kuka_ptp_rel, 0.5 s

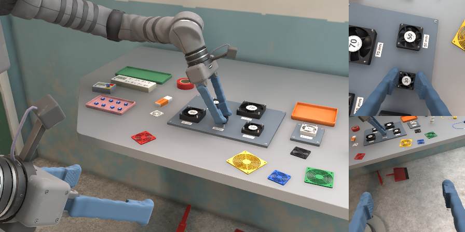R joints 37 65 -26 104 -92 79 -68, 546 -272 192, 31 75 -58, 93 -37 1, 124. L joints 51 48 -51 98 -153 92 -1, 638 287 39, 43 -9 -90, -21 -98 0, 28. Camera 747 -659 537, -22 86 -47, 97 24 -1

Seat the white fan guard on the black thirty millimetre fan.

L: PTP_REL {A1 -1.01, A2 -0.25, A3 -0.01, A4 -0.51, A5 -0.22, A6 -1.27, A7 0.30}
L: GRIP(18.6)
